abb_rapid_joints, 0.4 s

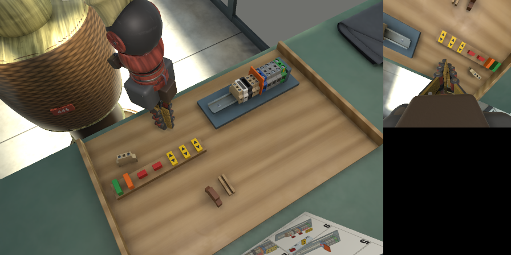R joints -35 6 42 105 2 25 -8, 394 255 97, 0 1 -100, 65 -76 -1, 0. Torso joints 261. Camera 738 235 644, -48 12 -87, 33 94 -5
MoveAbsJ [-34.6,6.4,42.4,105.4,1.5,25.2,-7.6], vmax, fine, tool0;
g_MoveTo 0.0;
Set_torso [260.8];

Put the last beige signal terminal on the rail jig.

MoveAbsJ [-24.3,3.9,43.5,108.9,0.7,23.1,15.1], vmax, fine, tool0;
g_MoveTo 44.0;
